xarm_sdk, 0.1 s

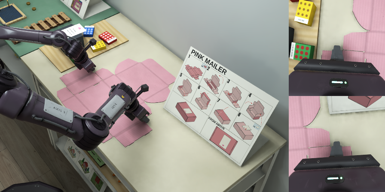R 604 -208 816, 45 -15 -88, 0 -99 17, 0. L 603 205 816, 45 15 -88, 1 -99 -17, 0. Base. Camera -63 -1048 2090, 43 54 -73, 78 -62 0
right.set_servo_cartesian([604.0, -208.1, 816.2, 168.9, -26.3, 4.9])
right.set_gripper_position(0)
left.set_servo_cartesian([602.7, 205.2, 816.1, -169.3, -26.1, -4.4])
left.set_gripper_position(0)
base.move(0.0, 0.0, 0.0)

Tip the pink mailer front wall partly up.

right.set_servo_cartesian([568.8, -209.3, 813.6, 168.8, -25.5, 4.9])
left.set_servo_cartesian([567.9, 205.5, 813.6, -169.1, -25.7, -4.6])
left.set_gripper_position(2)
base.move(-0.2, 0.1, 0.0)
